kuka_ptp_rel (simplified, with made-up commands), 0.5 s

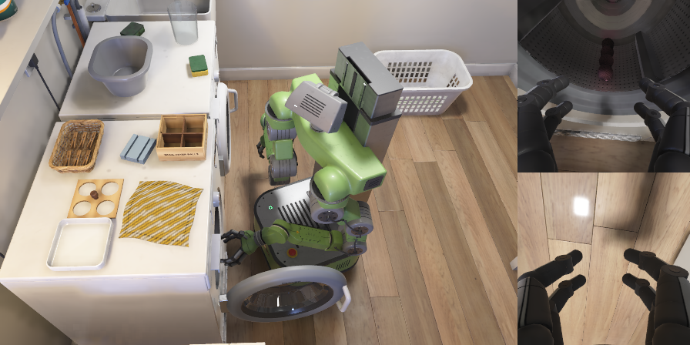R joints 104 -33 45 91 135 128 40, 9 -482 210, 0 -3 -100, 99 -17 0, 50, tips 18 -33 146, 18 33 147, -18 33 147, -18 -33 146. L joints -21 -51 33 129 10 -58 112, 433 83 402, 85 -24 -47, -28 -96 -1, 86, tips 18 51 147, 18 -51 146, -18 -51 147, -18 51 147. Torso joints 135. Base. Camera 584 843 1914, -22 -57 -79, -93 36 0

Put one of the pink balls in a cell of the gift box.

R: GRIP(50.6)
L: PTP_REL {A1 2.83, A2 21.35, A3 3.01, A4 -24.08, A5 7.88, A6 -7.13, A7 -3.88}
L: GRIP(85.7)
